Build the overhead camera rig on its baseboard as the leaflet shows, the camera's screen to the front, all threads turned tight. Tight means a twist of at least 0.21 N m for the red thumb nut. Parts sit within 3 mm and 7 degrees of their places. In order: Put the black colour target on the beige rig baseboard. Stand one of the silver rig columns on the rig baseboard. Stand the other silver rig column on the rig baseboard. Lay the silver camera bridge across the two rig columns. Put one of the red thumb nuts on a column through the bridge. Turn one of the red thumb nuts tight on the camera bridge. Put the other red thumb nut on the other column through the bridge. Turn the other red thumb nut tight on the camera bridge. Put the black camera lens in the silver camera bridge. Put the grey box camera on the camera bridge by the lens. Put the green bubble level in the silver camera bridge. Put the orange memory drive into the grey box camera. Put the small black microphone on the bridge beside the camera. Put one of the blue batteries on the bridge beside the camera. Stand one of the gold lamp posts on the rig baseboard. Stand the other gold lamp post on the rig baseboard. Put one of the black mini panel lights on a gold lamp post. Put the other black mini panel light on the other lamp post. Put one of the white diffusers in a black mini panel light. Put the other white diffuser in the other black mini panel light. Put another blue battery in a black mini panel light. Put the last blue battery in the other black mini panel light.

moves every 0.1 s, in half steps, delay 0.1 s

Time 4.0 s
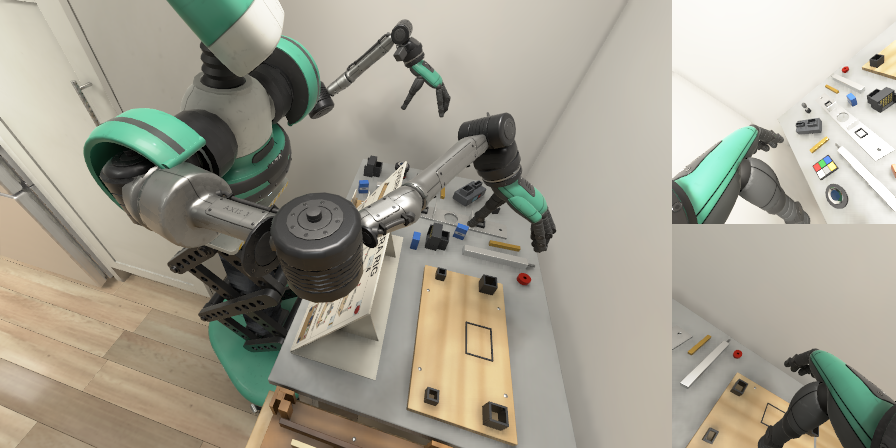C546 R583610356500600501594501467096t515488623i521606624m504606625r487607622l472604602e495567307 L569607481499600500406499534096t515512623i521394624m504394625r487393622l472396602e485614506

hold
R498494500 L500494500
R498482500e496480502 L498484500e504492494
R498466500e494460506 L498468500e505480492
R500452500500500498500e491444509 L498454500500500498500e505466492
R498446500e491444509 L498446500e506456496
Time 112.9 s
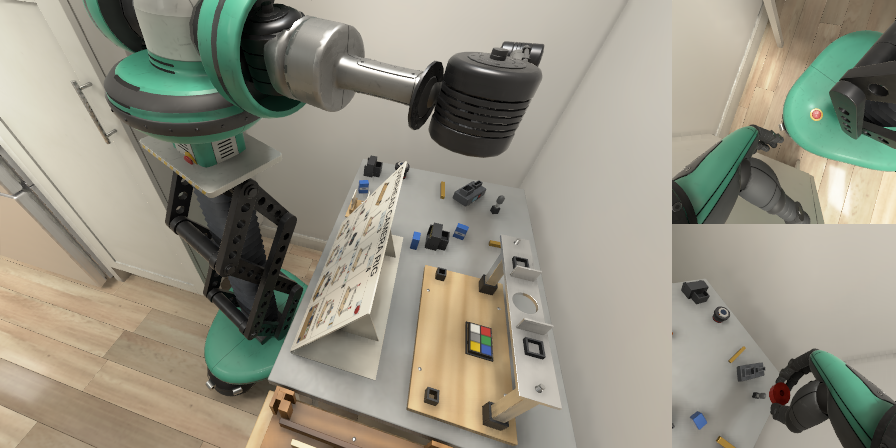C546 R596597425524596487520509598022t515527624i523565626m506563625r490543556l478541551e539539336 L389744468453575455436435459096t515512623i521394624m504394625r487393622l472396602e391611460

R522502431507536506500
R523504422507540506500
R523504422507540506500e466514462
R522506420507540506500t502523492e469518465
R520504421507540506500e467518466
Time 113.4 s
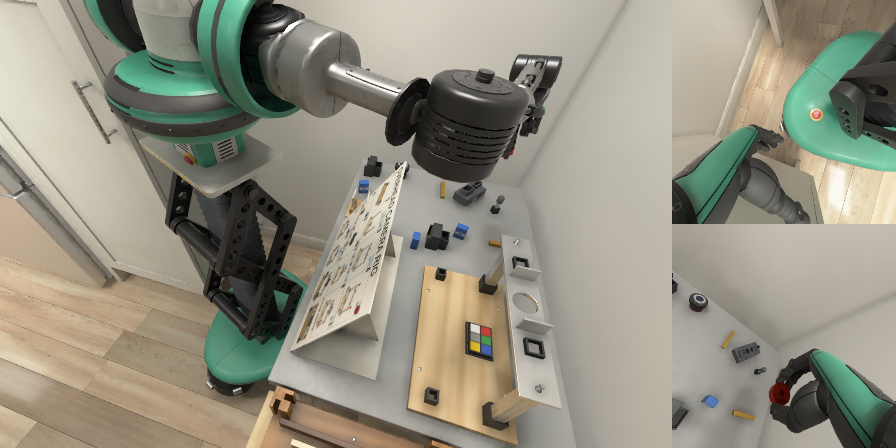C546 R602598406514598486551505586022t515527624i523565626m507563625r490543556l478541551e531542326 L389744468453575455436435459096t515512623i521394624m504394625r487393622l472396602e390611459

R515504419505540507500e466516468 Le506500504
R512504418504542505500
R509506415504542505500t502525492i498484495m499491496
R506504412506540504500
R501504409506540504500
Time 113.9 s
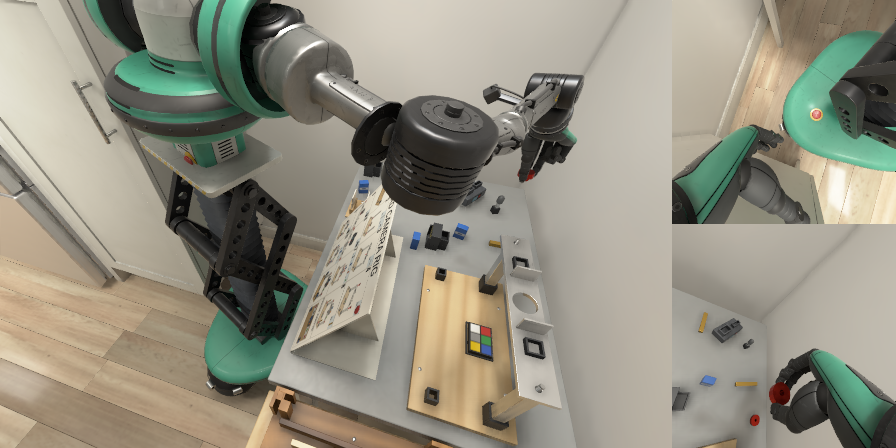C546 R604600387505599487576504565022t515527624i523565626m506563625r490543556l478541551e524545320 L389744468453575455436435459096t515512623i521394624m504394625r487393622l472396602e391611460

R496504409503540503500
R493504408503542503500e455516473
R493504406503542503500e454516475
R493504406503540503500e454514477
R490502405503540503500e456508481
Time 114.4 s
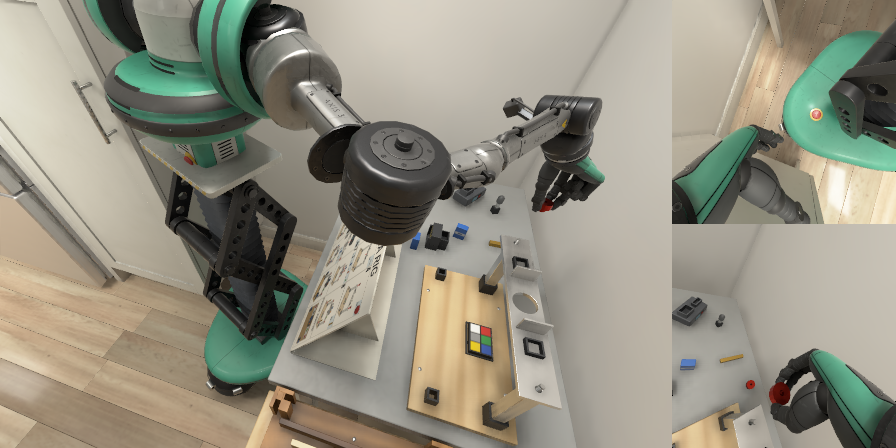C546 R603601363499600491594504534022t515527624i524565626m506563625r490543556l478541551e512549312 L389744468453575455436435459096t515512623i521394624m504394625r487393622l472396602e390611459

R486502406503540503500t503524493e456508481 Le505498507
R482500406503542501500e452510482
R478500406502542499500
R473496405502542499500
R469494405502540499500t502523492i498485495m500492497
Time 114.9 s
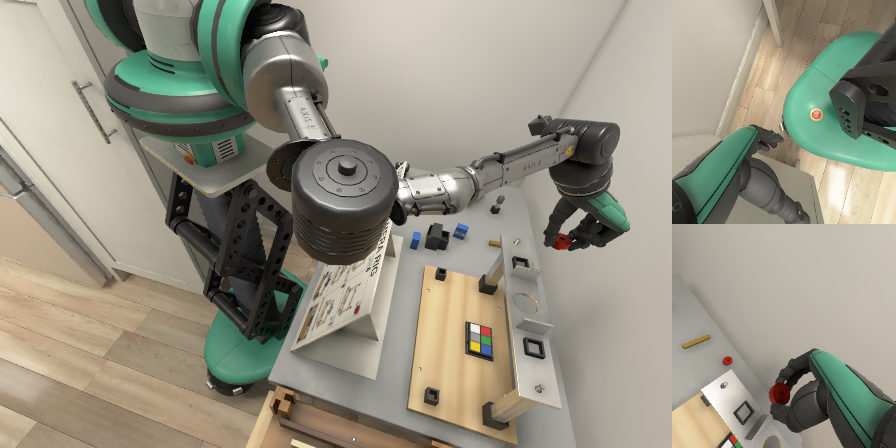C546 R599601339496600496600504498022t515527625i524565626m506563625r490543556l478541551e500551308 L389744468452575455436435459096t515512623i521394624m504394625r487393622l472396602e391611460

R463492407502540499500e446508489
R459492409501540497500t502522493i498486495m500493497e445510492 Le500500500
R457492407501542497500e446508494
R454490406501542497500t503523493i498485495m500492497e448504495 Le499502496
R454488406499542498500e451502496
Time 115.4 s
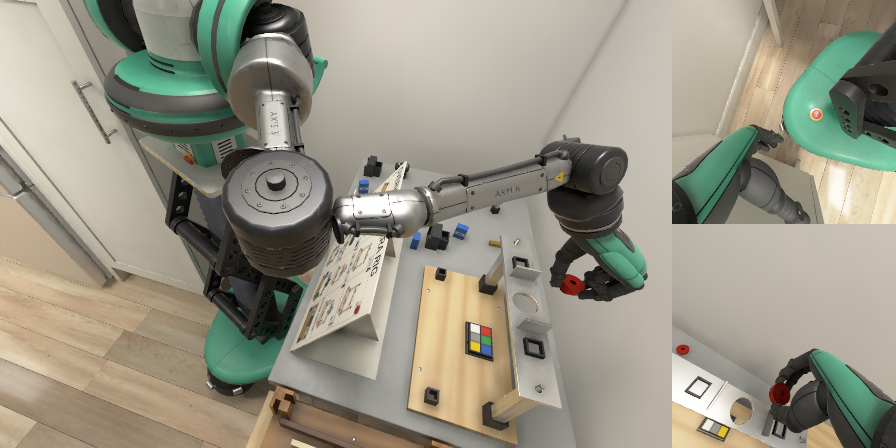C546 R589599315497600499592503462022t515527624i524565626m506563625r490543556l478541551e486553305 L389744468453575455436435458096t515512623i521394624m504394625r487393622l472396602e391611460

R453492409499540496500t503524492m500491497
R457496414499538496500e461464494
R464504426501532497500e474396489
R470506435499528498500e493352494 Le500500500
R475524448499524498500e505384502
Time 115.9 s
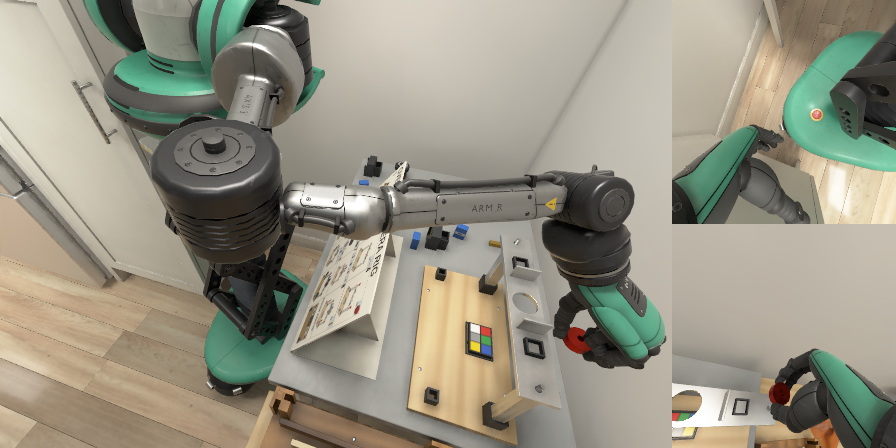C546 R579598294499600500575500434022t515527624i525565626m507563625r490543556l478541551e475544303 L389744468453575455436435458096t515512623i521394624m504394625r487393622l472396602e391611460

R481556464499516498500t503523493i497485495m499492497e514460503
R491572482500508500500e517502500
R498566494e522502500
R500542500e520492501
R500518500e511492500 Le501500502
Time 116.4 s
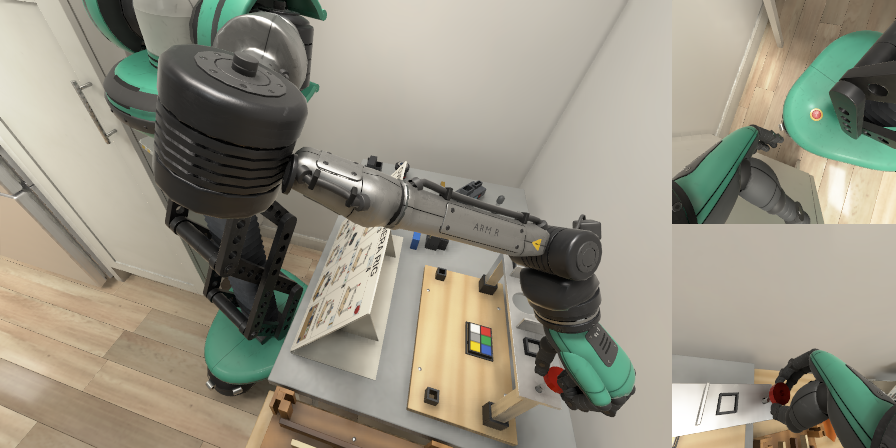C546 R575613287500600500568500427022t515527624i524565626m506563625r490543556l478541551e480530303 L389744468452575455436435459096t515512623i521394624m504394625r487393622l472396602e391611460

hold
R498498501
hold
hold
hold
hold
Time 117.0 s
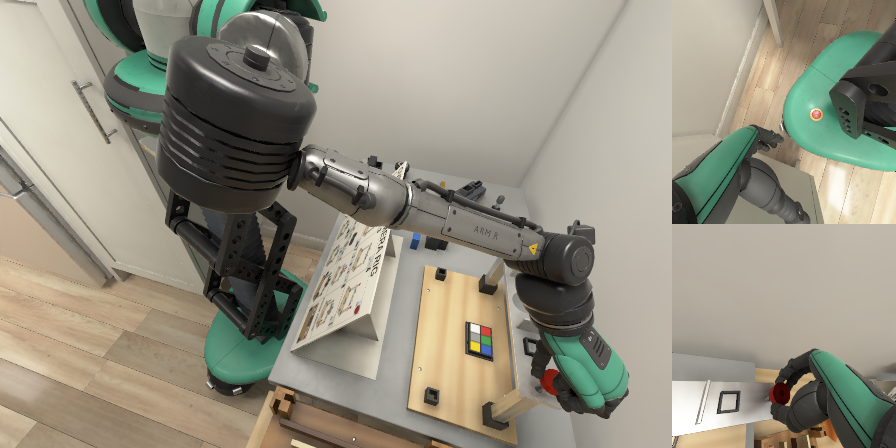C546 R575613287500600500568500427022t515527624i524565626m506563625r490543556l478541551e480530303 L389744468453575455436435459096t515512623i521394624m504394625r487393622l472396602e391611460

hold
R498508505e504496500
R497516508499502498500e507492501
R500516504e512490502
R500512500e514488503
R499512498e514488503
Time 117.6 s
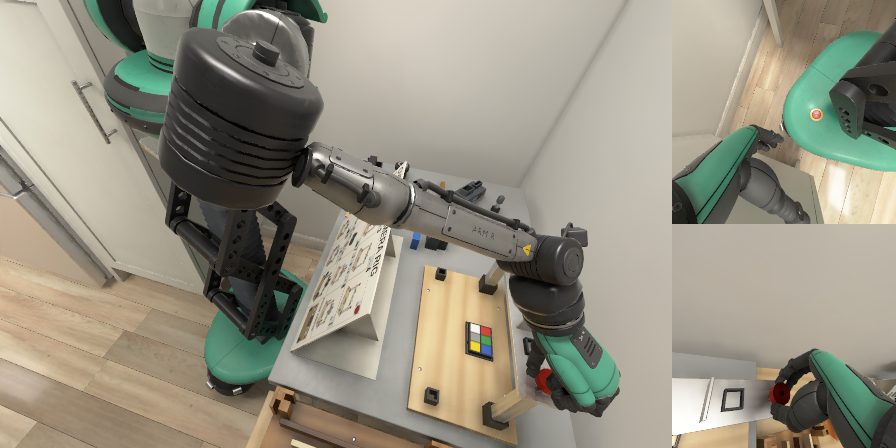C546 R575615288501600499568499426022t515527624i524565626m506563625r490543556l478541551e482529304 L389744468452575455436435459096t515512623i521394624m504394625r487393622l472396602e391611460

R500512500e514490503
R500506500
hold
hold
hold
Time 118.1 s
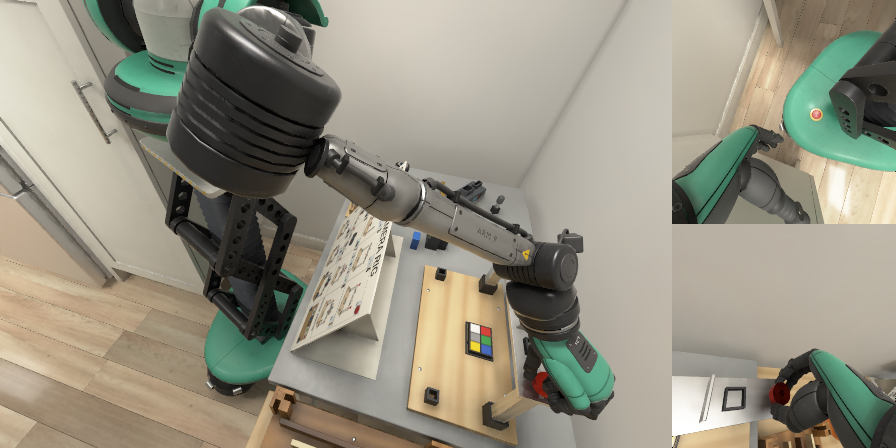C546 R575618288501600499567499426022t515527624i524565626m506563625r490543556l478541551e484527304 L389744468453575455436435459096t515512623i521394624m504394625r487393622l472396602e390611459

R500500500t504522493
hold
hold
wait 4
R503500501
hold
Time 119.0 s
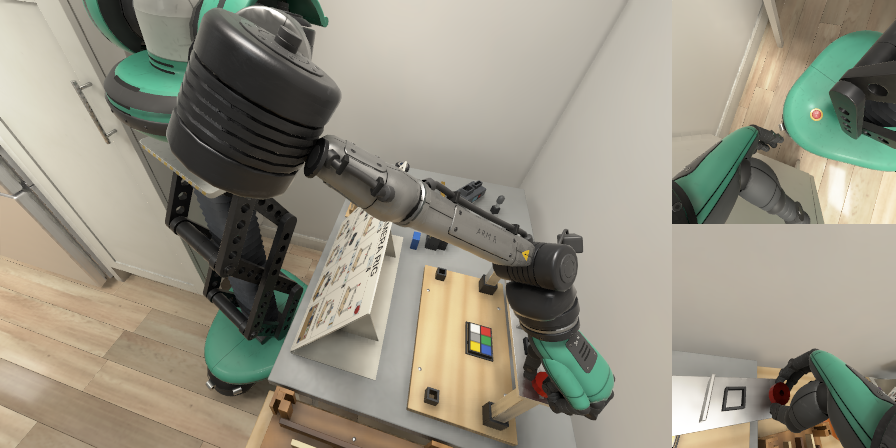C546 R575618288501600499567499426022t516527624i524565626m506563625r490543556l478541551e484527304 L389744468453575455436435459096t515512623i521394624m504394625r487393622l472396602e390611459

hold
R500498500
hold
R500502500
R500506500500504500500
R500504500500524500500
R499502503500550500500
